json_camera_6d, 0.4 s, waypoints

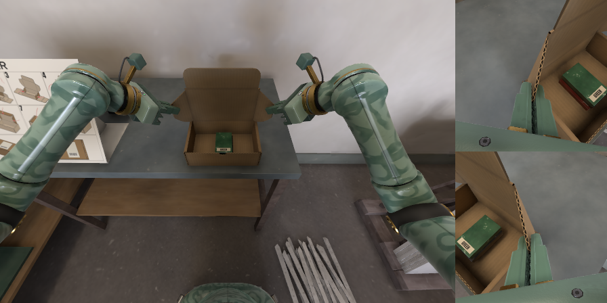R 126 -122 492, -51 -6 86, 66 -66 35, 2. L -154 -122 493, 50 -6 86, 67 66 -35, 2. Base. Head 0 52. Camera 466, 0 -62 -78
{"right": {"position": [0.126, -0.122, 0.492], "rotation": [-0.550, -0.746, -0.376, 0.663, -0.663, 0.346], "gripper": 0.002}, "left": {"position": [-0.154, -0.122, 0.493], "rotation": [0.548, -0.752, -0.367, 0.670, 0.657, -0.346], "gripper": 0.002}, "base": [0.000, 0.000, 0.000], "head": [0.000, 0.901]}

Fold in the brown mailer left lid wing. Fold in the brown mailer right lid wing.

{"right": {"position": [0.115, -0.105, 0.488], "rotation": [-0.394, -0.842, -0.369, 0.842, -0.492, 0.223], "gripper": 0.000}, "left": {"position": [-0.145, -0.105, 0.491], "rotation": [0.395, -0.848, -0.352, 0.848, 0.484, -0.214], "gripper": 0.000}, "base": [0.000, 0.000, 0.000], "head": [-0.001, 0.901]}
